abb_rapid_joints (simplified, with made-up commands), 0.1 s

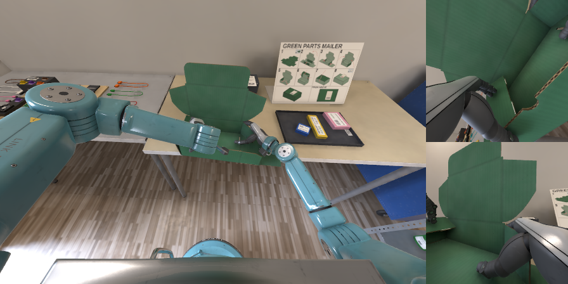R joints 22 18 -16 86 71 -28 -8, 591 -116 825, 30 74 -60, 91 -3 42, 64, tips 25 11 125, 20 89 125, 4 89 125. L joints 94 13 -111 102 34 -97 92, 531 87 873, 18 41 -89, -98 0 -20, 96, tips 16 8 123, 21 -106 124, 4 -106 125. Torso joints 271. Base. Head 0 52. Camera 157 0 1319, 62 0 -79, 0 -100 0
T_ROB_R: MoveAbsJ [22.1,17.6,-15.9,86.4,70.6,-28.2,-7.8], v10, fine, tool0;
T_ROB_R: g_MoveTo 63.7;
T_ROB_R: Set_thumb [24.9,10.6,124.6];
T_ROB_R: Set_index [19.8,89.5,125.2];
T_ROB_R: Set_middle [3.9,89.2,125.4];
T_ROB_L: MoveAbsJ [94.1,12.7,-110.6,101.9,33.8,-97.4,91.7], v10, fine, tool0;
T_ROB_L: g_MoveTo 96.0;
T_ROB_L: Set_thumb [15.7,8.4,122.7];
T_ROB_L: Set_index [21.0,-106.3,124.0];
T_ROB_L: Set_middle [3.6,-106.3,125.0];
Set_torso [270.7];
Set_base [0.0,0.0,0.0];
Set_head [0.1,51.8];

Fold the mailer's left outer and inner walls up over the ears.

T_ROB_R: MoveAbsJ [22.0,17.5,-16.4,85.9,70.5,-27.9,-9.2], v60, fine, tool0;
T_ROB_R: g_MoveTo 66.4;
T_ROB_R: Set_thumb [15.2,6.1,124.7];
T_ROB_R: Set_index [21.2,87.0,125.8];
T_ROB_R: Set_middle [3.9,89.1,125.5];
T_ROB_L: MoveAbsJ [94.0,16.5,-109.4,104.2,33.6,-92.2,90.7], v200, fine, tool0;
T_ROB_L: Set_thumb [17.1,7.0,123.7];
T_ROB_L: Set_index [21.0,-106.6,124.2];
T_ROB_L: Set_middle [4.6,-106.3,126.0];
Set_base [0.0,-0.1,0.0];
